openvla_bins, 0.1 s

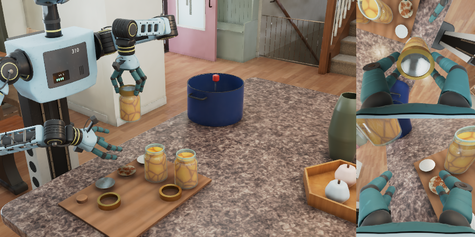R -243 91 1450, 67 21 71, 52 55 -65, 92, tips 18 -54 131, 19 54 131, -19 54 132, -19 -55 131. L -178 -107 1484, 2 91 42, -93 -14 35, 57, tips 20 37 131, 19 -37 131, -19 -37 131, -19 37 131. Base. Camera 808, -2 -91 -42

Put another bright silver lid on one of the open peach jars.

128 133 122 124 135 148 211 128 128 128 128 128 128 128 128 128 128 128 128 139 120 135 128 93 112 98 128 128 128 128 128 128 128 128 128 128 128 128 128 128 128
